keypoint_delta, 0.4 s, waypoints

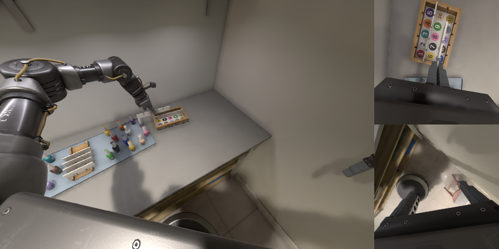R 565 390 140, 0 100 0, 98 0 -18, 110. L -198 492 556, 31 94 13, 41 0 -91, 3. Base. Head 10 48. Camera 619, 0 74 67, 100 0 0

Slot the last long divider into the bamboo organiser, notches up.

R500500500 L577528534498500502503500495 B500500500 E500500
